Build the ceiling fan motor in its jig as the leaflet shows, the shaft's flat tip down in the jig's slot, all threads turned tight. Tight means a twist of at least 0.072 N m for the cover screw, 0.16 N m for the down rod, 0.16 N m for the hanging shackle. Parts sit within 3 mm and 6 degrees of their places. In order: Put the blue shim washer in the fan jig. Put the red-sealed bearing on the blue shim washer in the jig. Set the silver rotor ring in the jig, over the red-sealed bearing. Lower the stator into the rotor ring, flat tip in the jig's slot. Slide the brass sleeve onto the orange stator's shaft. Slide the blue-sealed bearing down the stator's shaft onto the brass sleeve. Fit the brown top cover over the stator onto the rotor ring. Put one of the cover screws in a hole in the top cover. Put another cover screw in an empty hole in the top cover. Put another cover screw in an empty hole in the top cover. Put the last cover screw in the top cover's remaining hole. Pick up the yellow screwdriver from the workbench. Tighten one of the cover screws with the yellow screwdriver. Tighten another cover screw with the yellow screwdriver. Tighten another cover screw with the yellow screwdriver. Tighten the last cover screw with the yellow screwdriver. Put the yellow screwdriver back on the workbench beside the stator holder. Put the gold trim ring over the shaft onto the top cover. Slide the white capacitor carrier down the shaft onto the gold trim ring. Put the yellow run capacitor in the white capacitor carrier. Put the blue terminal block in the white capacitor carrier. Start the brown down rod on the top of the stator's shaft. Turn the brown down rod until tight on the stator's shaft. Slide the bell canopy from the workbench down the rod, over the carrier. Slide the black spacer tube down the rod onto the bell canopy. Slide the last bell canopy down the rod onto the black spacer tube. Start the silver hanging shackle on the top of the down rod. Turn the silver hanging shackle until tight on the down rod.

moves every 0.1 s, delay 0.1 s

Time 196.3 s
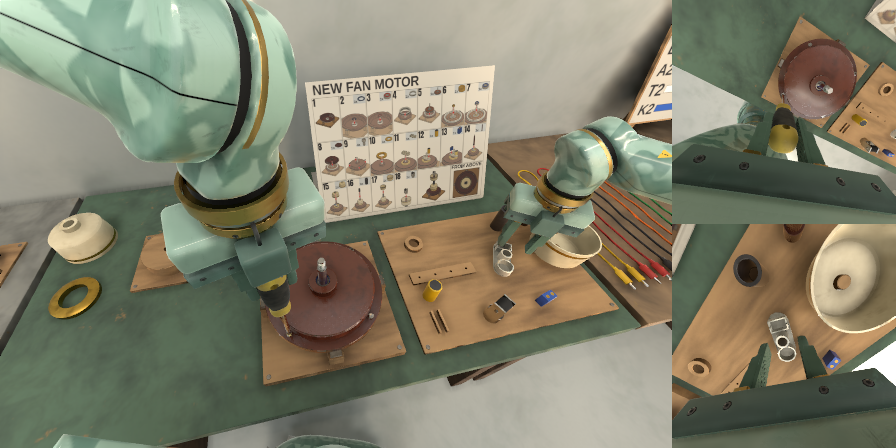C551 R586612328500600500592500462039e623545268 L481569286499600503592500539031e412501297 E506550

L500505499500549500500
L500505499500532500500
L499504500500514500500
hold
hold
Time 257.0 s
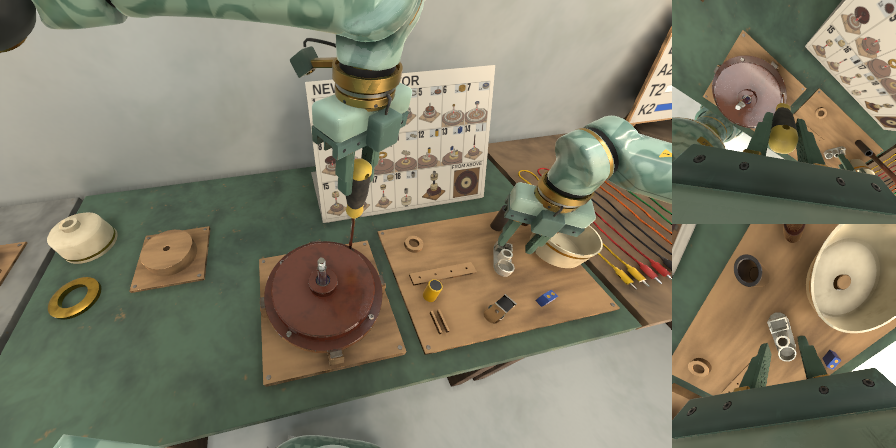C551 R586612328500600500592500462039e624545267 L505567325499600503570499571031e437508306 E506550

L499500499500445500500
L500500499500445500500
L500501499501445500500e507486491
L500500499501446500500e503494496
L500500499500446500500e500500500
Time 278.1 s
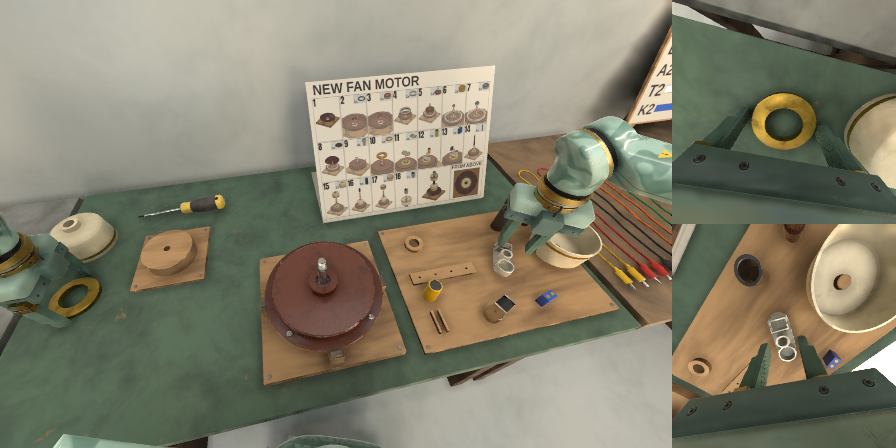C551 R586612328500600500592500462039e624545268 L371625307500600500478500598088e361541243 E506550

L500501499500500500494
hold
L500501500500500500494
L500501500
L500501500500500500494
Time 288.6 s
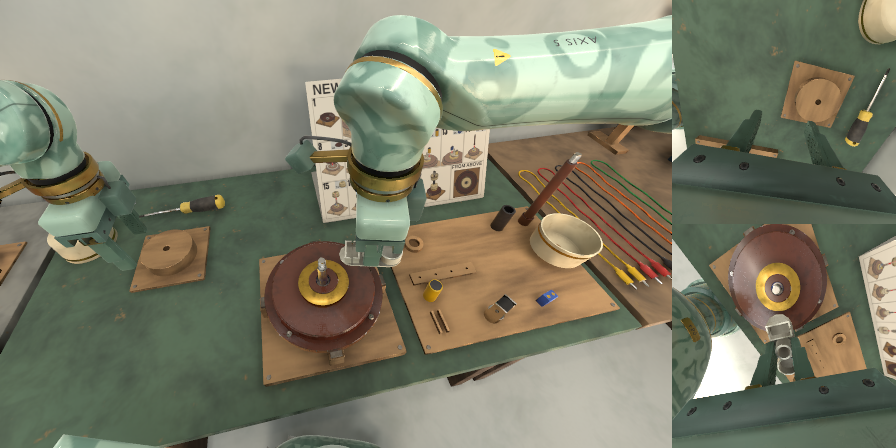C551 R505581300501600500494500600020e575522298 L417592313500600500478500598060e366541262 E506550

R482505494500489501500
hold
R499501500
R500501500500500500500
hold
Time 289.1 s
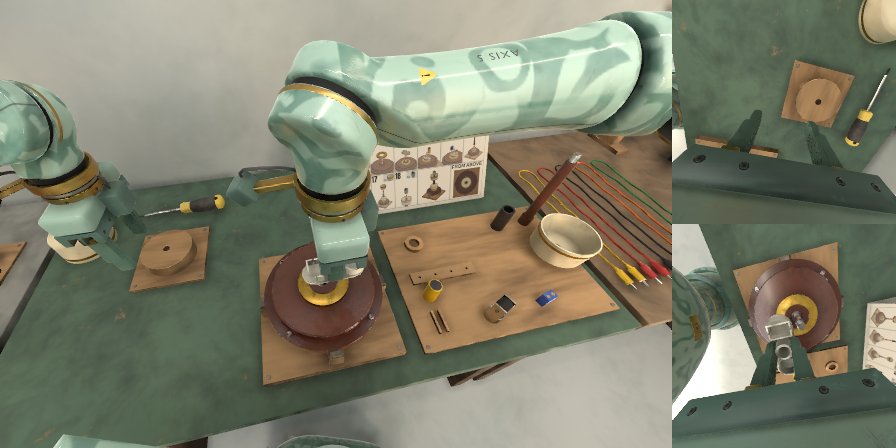C551 R498582297500600500478500598020e570522299 L417592313500600500478500598060e366541262 E506550

hold
R493503511500501500500
R487506520500501501500
R488513518
R494520509
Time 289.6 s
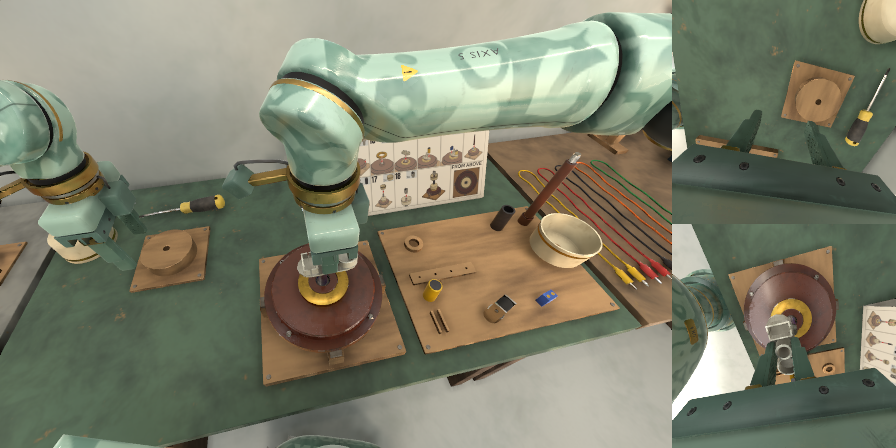C551 R495583302500600500479500598020e567523299 L417592313500600500478500598060e366541262 E506550

R498522503
R500527502
R500526501
R499502503500500500500
hold
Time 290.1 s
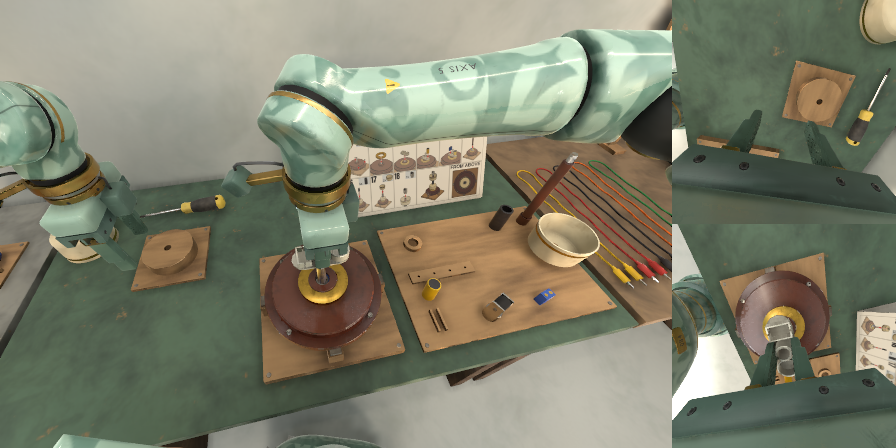C550 R493586305498600502479497598021e566525301 L417592314500600501478499598060e366541264 E506550

hold
hold
hold
hold
R500501498498500499500
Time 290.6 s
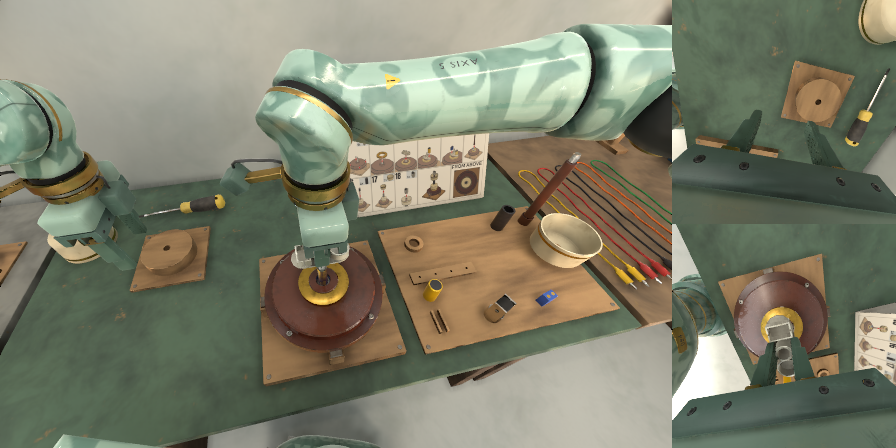C551 R493585305498600502479497598020e566524300 L417591313500600500478500598060e366541262 E506550

R501500496497500499500
R501503497498500499500
R501508499
R500508499
hold
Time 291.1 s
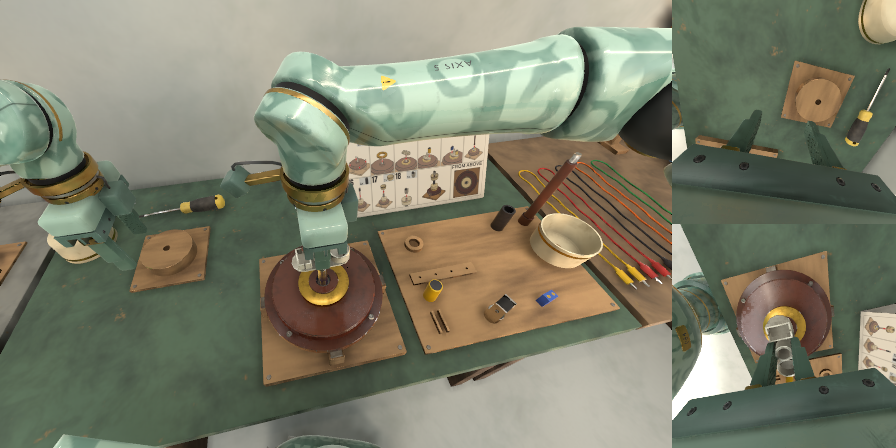C551 R493587304500600499479501598020e565525300 L417592313500600500478500598060e366541262 E506550

hold
hold
R501507500
R500513500
R500514500
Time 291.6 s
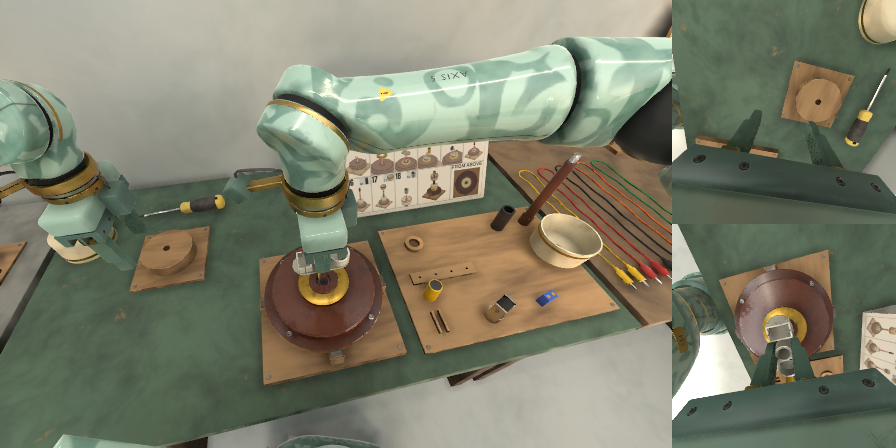C551 R493589304500600499479501598020e565526300 L417592313500600500478500598060e366541262 E506550

R500511500
R500507499
hold
hold
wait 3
R500501499
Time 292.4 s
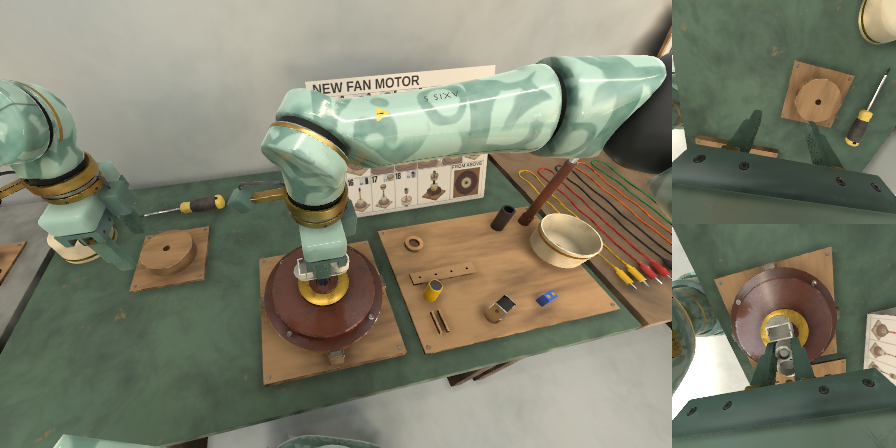C551 R493592304500600500479500598020e565528300 L417592313500600500478500598060e366541262 E506550

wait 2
R500514499
R500526499
R500527499
R500519499
R500510499
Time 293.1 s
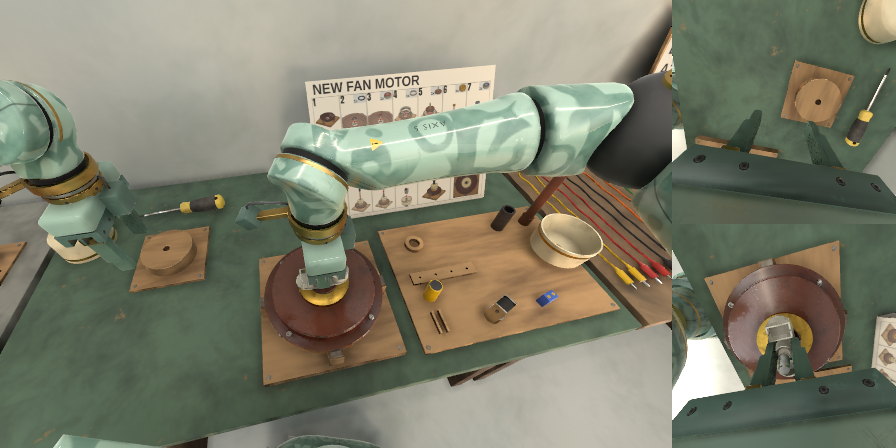C551 R493601304500600499479500598020e565533301 L417592313500600500478500598060e366541262 E506550

hold
hold
hold
R500505499500500500514
hold
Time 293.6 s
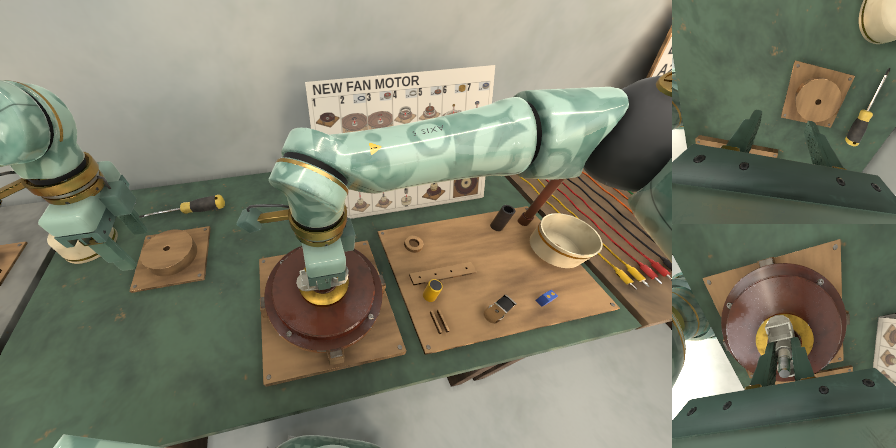C551 R493601304500600499479500598020e565533301 L417592313500600500478500598060e366541263 E506550

hold
hold
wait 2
R500492499
R501478499
R503463500
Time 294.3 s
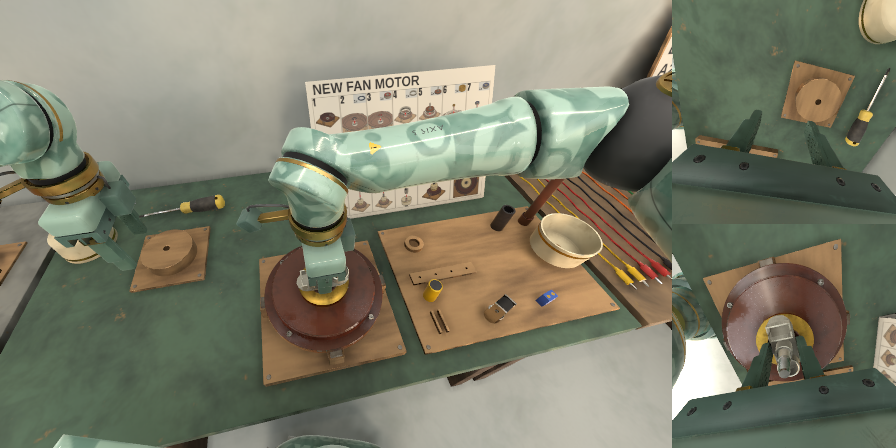C551 R493600304500600499479501598034e565533301 L417592313500600500478500598060e366541262 E506550

R509459500500500500503
R524478501
R539504502
R548520503
R549524503e546513489
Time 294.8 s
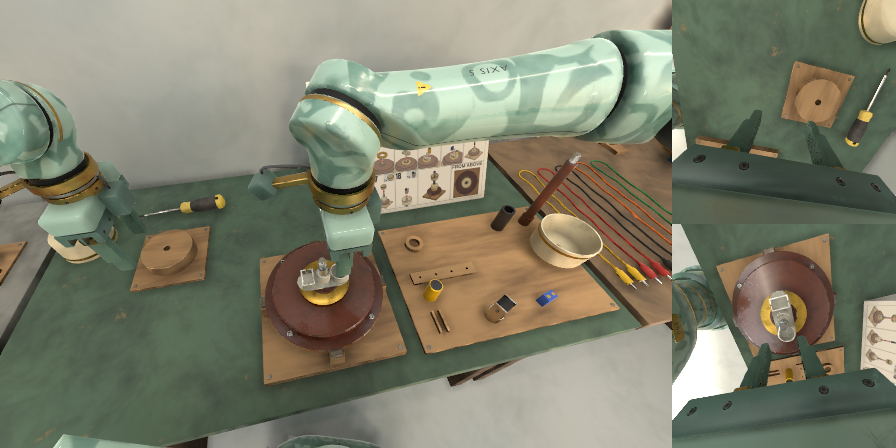C551 R505589305500600499479500598037e579526298 L417592313500600500478500598060e366541262 E506550

R547525502e543514487
R547525502500500499503e542511484
R547525502e539511482
R548524503
R547525503
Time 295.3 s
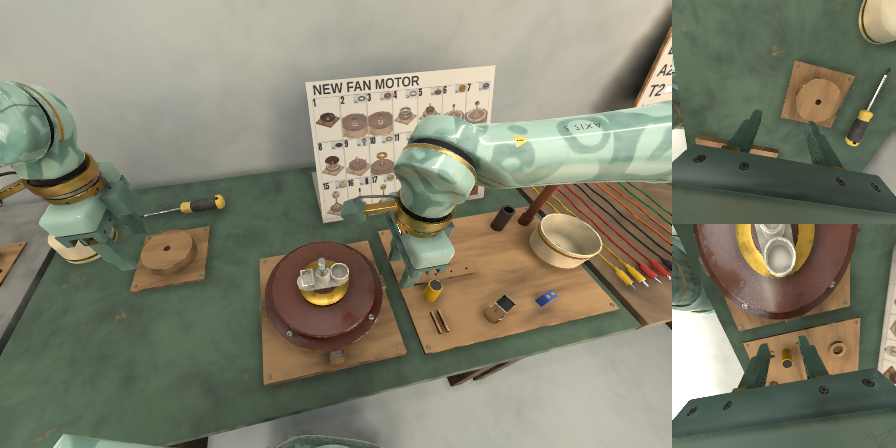C551 R527601306500600499479500598040e597532291 L417592313500600500478500598060e366541262 E506550

R544523502
R528515501
R510506500
hold
hold
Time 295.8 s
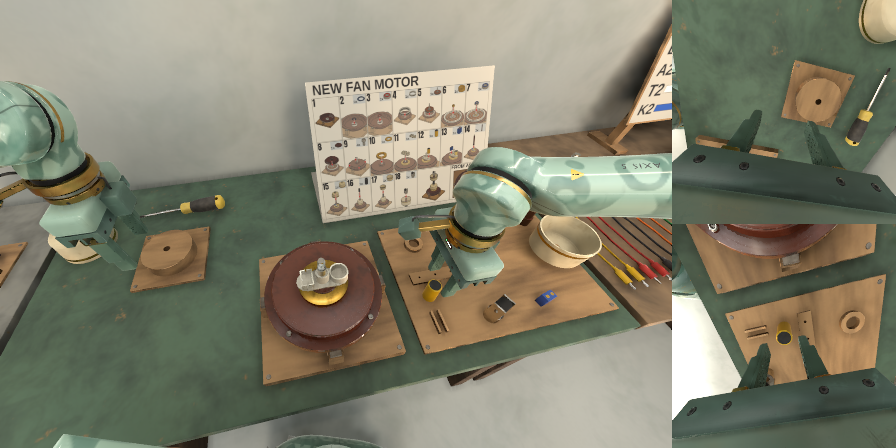C551 R544609307500600499479501598040e610536283 L417592313500600500478500598060e366541263 E506550

R499508500
R498516500
R498518500
R498514500
R499513499
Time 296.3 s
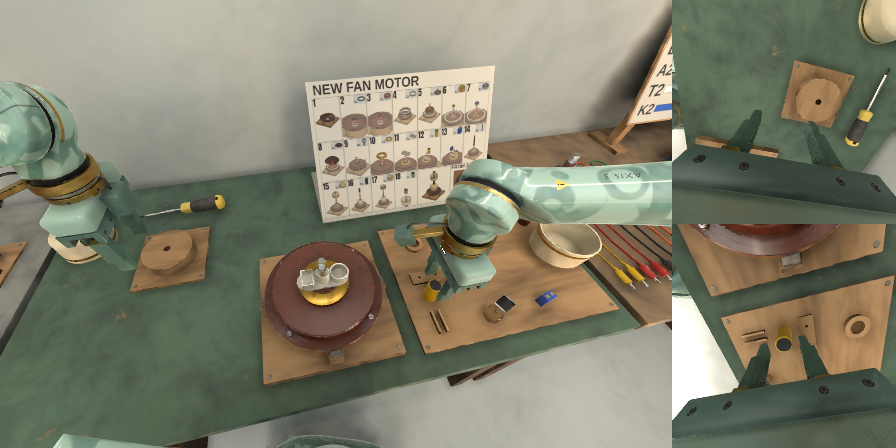C551 R544614307500600499479501598040e609538284 L417592313500600500478500598060e366541262 E506550

R500512499
R500508499
R500503500
hold
R500501500500499500460
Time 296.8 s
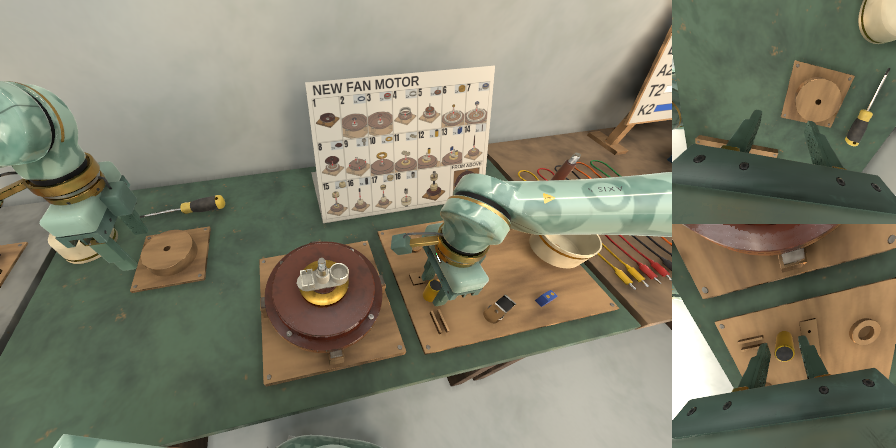C551 R543618307500600499479501598040e608541284 L417592313500600500478500598060e366541262 E506550

hold
hold
hold
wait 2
R497484499
R491469499
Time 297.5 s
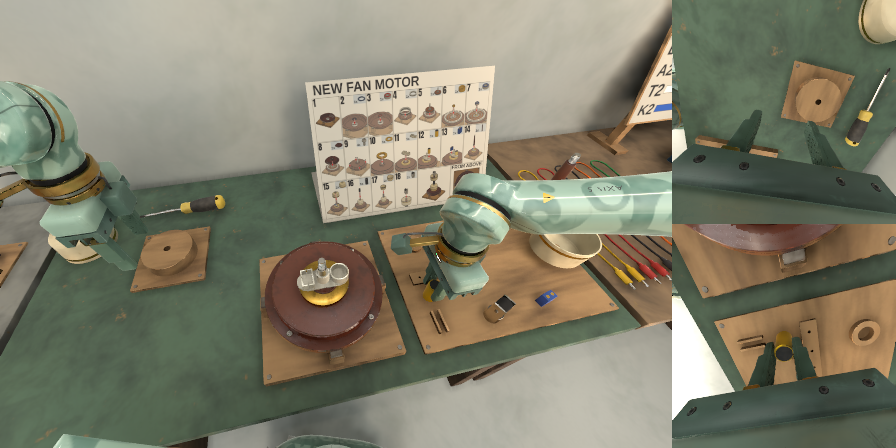C551 R543618307500600499478501598023e608541285 L417592313500600500478500598060e366541263 E506550

R479463499
R468468499500500500500
R461471499
R459474499
R458475499
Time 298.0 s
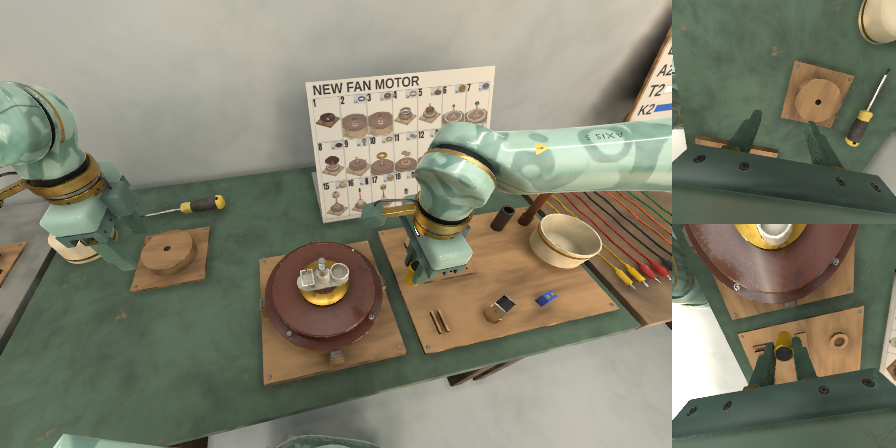C551 R529600307500600500478501598023e600532290 L417592313500600500478500598060e366541262 E506550

R458476499
R457477499
R459479499
R471486499
R486494499
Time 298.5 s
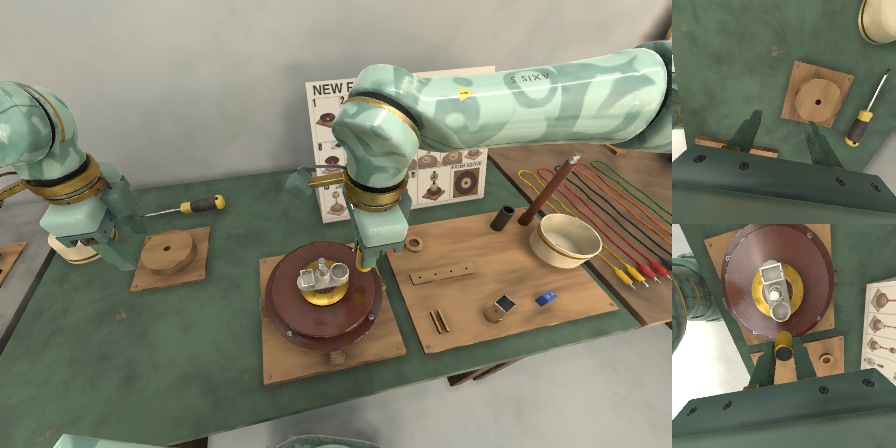C551 R507588307501600499478501598023e578525298 L417592313500600500478500598060e366541263 E506550

R496498499
hold
hold
hold
R489510497500501500500
R480517495501502500500
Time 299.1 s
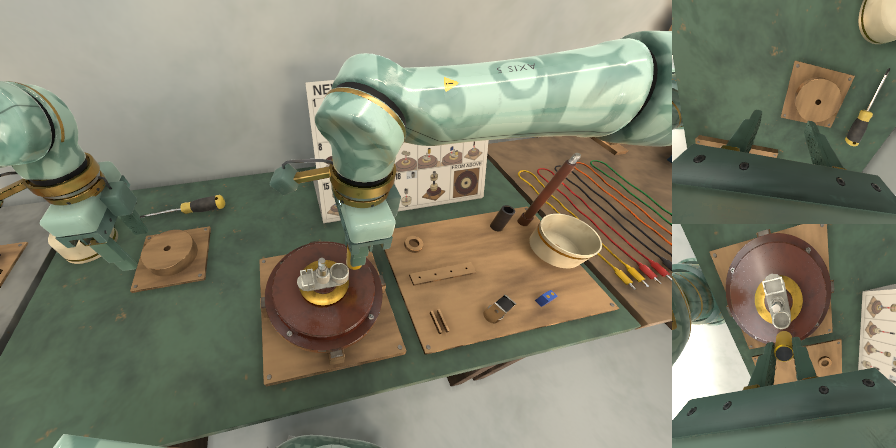C551 R506587306500600500478500598023e577524298 L417592313500600500478500598060e366541263 E506550

R483515496
R493508499
R500507499
R501508499
hold
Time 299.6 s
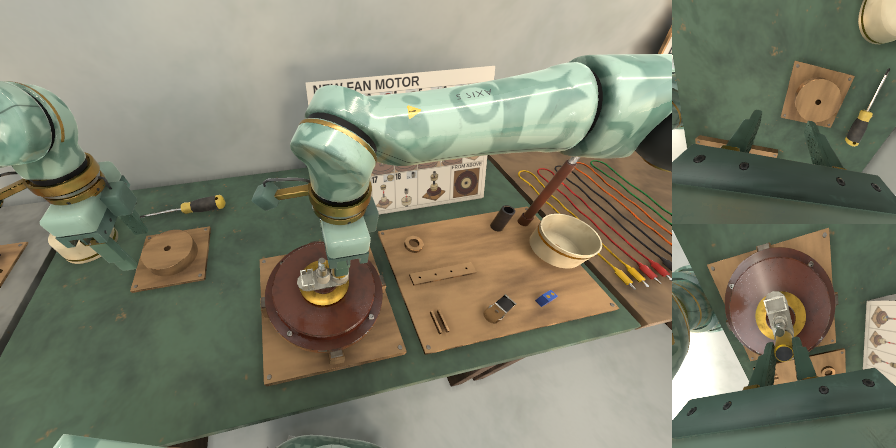C551 R500593305500600500480500598023e571528300 L417592313500600500478500598060e366541263 E506550

hold
R500501500
hold
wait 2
R500505499
R500509499
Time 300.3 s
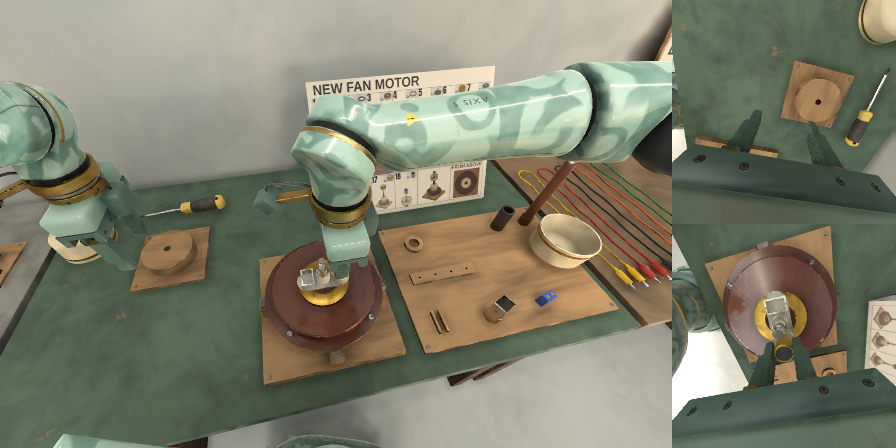C551 R500594305500600500480500598023e571529300 L417592313500600500478500598060e366541262 E506550

R500508499
hold
hold
R500506500499500500513
hold
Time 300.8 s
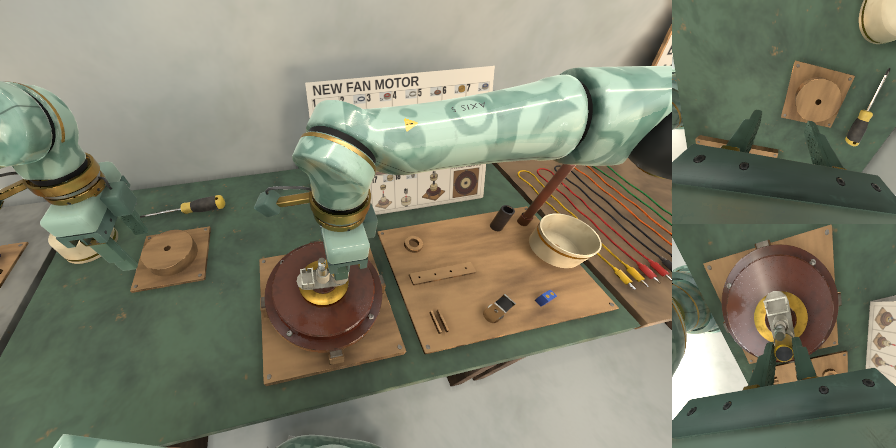C551 R500595305500600501480499598023e571530300 L417592313500600500478500598060e366541263 E506550

hold
hold
hold
hold
hold
R501486499
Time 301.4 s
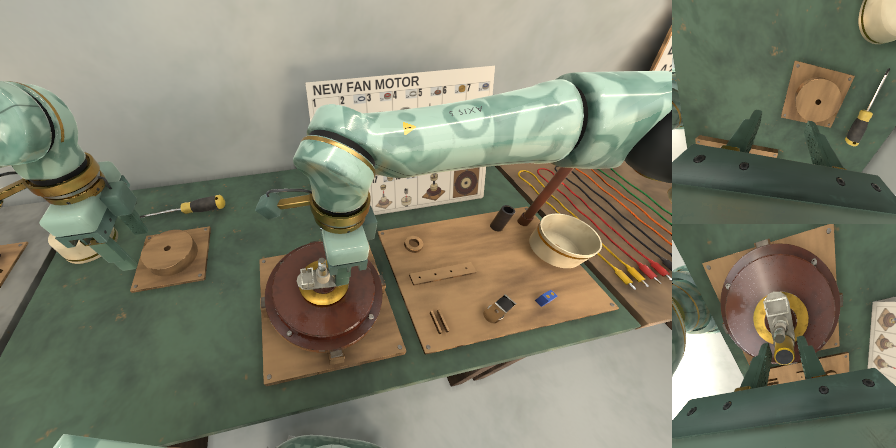C551 R500596305500600500480500598036e571530300 L417592313500600500478500598060e366541263 E506550

R503473499500502500500
R517472499501509500500
R534481499500517500500
R548493500500521500500
R554505499500521500500
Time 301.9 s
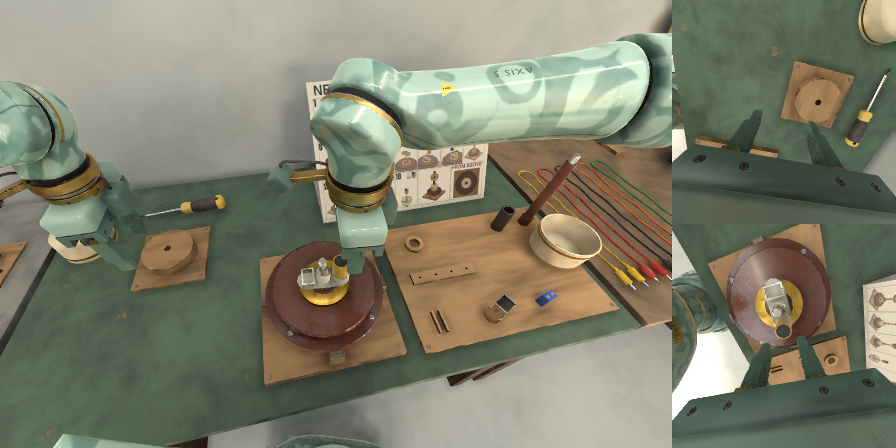C551 R507586305500600500492500600036e579524298 L417592313500600500478500598060e366541263 E506550

R555512499500521500500
R555514499499521499500
R555516499499521499500
R554519499500521500500
R553520499500521500500
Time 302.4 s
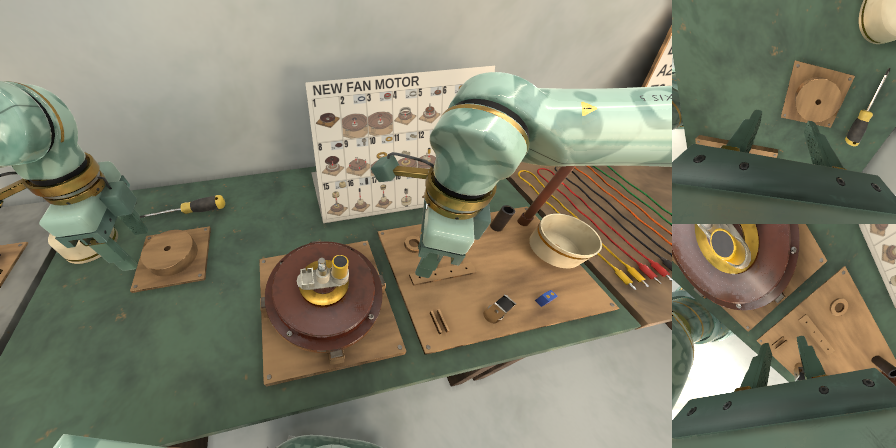C551 R535591305500600500530500595036e604528286 L417592313500600500478500598060e366541262 E506550

R553521499500521499500
R553521499500521499500
R553521499500521500500
R553520499500521500500
R553521500500521500500
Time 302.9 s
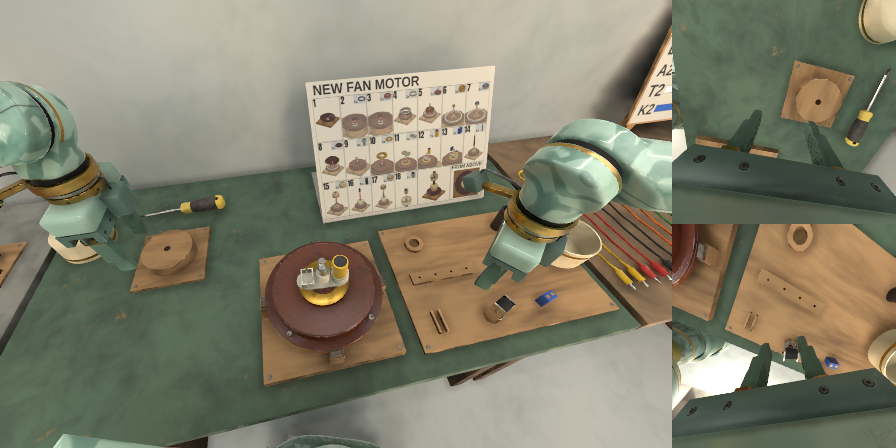C551 R562601305500600500563500577036e624535268 L417592313500600500478500598060e366541262 E506550

R552521499500521499500
R552520500500521499500
R552520499500520500500
R549519499500519500500
R532513499500512499500
